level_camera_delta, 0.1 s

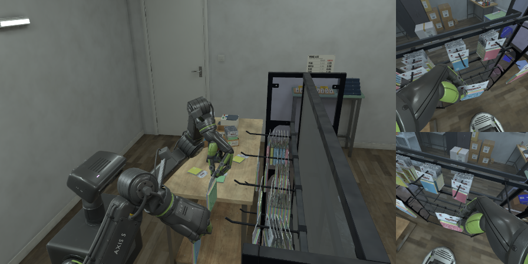R -29 514 588, 1 87 49, 96 14 -26, 0, tips 14 42 124, 24 53 125, 6 54 125, -10 43 56, -22 42 51. L 36 515 833, -25 88 -41, -95 -15 26, 0, tips 14 -39 124, 23 -49 125, 5 -51 125, -10 -43 56, -22 -41 51. Base. Camera 1091, -2 40 91, 100 4 0

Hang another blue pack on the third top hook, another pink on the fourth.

R537492505500499499500t502511496i498493497m500496498r500499500l501499501 L530490488499499500500t501488496i498506498m500505498r500501500l500500500 B500500500
